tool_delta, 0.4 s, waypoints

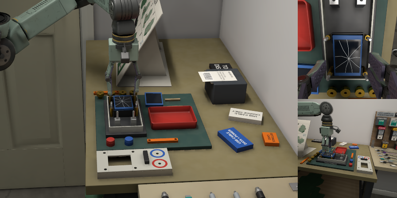R -60 663 1329, 0 100 0, -99 0 -11, 67. Camera 767, 1 47 88, 100 -2 0

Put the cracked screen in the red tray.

R501501539500500500484
